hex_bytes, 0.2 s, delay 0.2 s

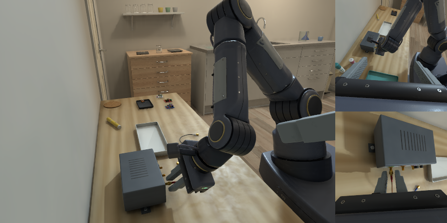R 2 385 432, -52 79 33, -21 -49 85, 17. L 176 99 208, -27 56 79, 92 -8 37, 110. Camera 431, -1 39 92, 100 3 0

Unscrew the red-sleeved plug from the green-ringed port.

7F680D806B3E7F398CD79804801804800800800000
